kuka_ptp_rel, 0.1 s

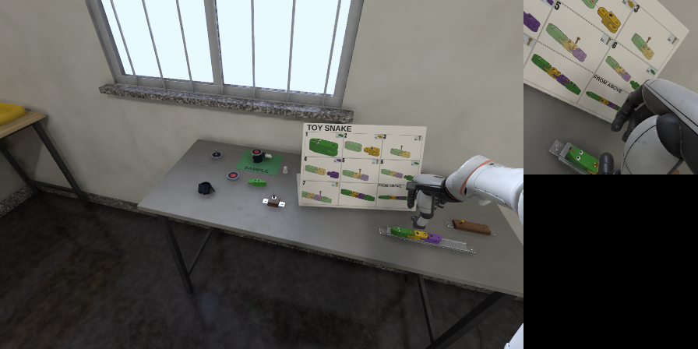R joints 11 14 107 16 28 -42, 683 -61 90, 1 -1 -100, 99 10 1, 22, tips 24 35 155, 24 96 156, 9 61 106, -14 57 94, -30 55 85. Torso joints 360. Base. Camera 22 187 678, 73 28 -63, 36 -93 0

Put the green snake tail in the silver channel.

PTP_REL {A1 -2.56, A2 -0.94, A3 1.17, A4 -1.97, A5 -0.81, A6 4.18}
GRIP(20.2)
